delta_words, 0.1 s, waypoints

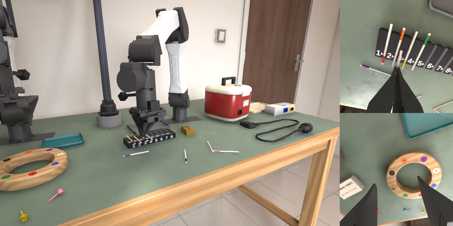R -399 159 479, -3 100 -3, 93 4 38, 75. L -88 232 584, 4 100 -8, 82 1 58, 3. Camera 276, 0 27 96, 100 0 0

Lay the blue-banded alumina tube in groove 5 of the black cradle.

R right 0 tipaway 0 L right 25 down 4 away 44 cw 1 close 3
